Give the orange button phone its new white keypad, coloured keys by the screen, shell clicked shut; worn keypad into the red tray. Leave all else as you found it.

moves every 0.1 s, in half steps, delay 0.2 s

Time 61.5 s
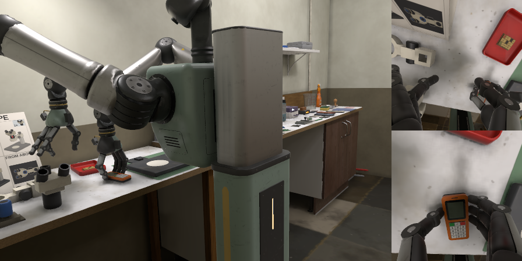C510 R417586532501600503554497584044t500468645i523529647m500529647r477529647e475474558 L380559521500600500554500584070t500544644i523397629m500457645r477397629e386470448

R502502499
R502504499
R503504501
R503504501
hold
hold
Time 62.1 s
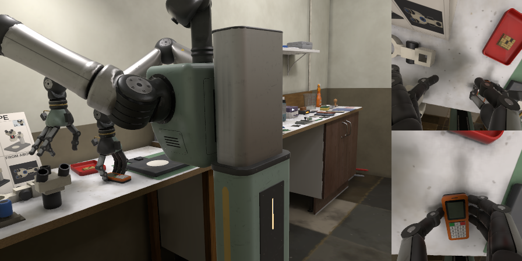C510 R417587532501600503554497584044t500468645i523529647m500529647r477529647e475475558 L380559521500600500554500584070t500544644i523397629m500457645r477397629e386470448

R503500501t500509498i500496499m500495499r500495499
Rt500503500i500499500m500498500r500498500
Rt500499500i500501500m500501500r500501500
hold
Rt500499500i500501500m500501500r500501500
Rt500499500i500501500m500501500r500501500
Rt500497500i500503500m500503500r500503500
Rt500495500i500504500m500504500r500504500
Rt500494500
hold
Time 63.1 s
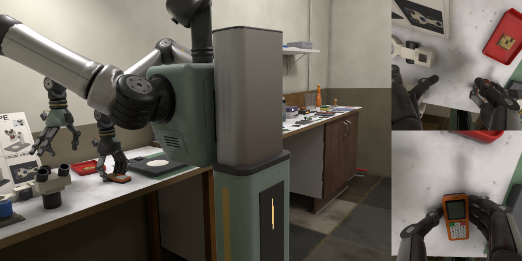C510 R417588532501600503554497584049t500465645i523531647m500531647r477532647e475475559 L380559521500600500554500584070t500544644i523397629m500457645r477397629e386470448

R504498498t500495500
Rr500501500
Rt500498500
R502496499t500502500i500502500m500502500r500502500
R503490501t500503500
R503480501r500501500
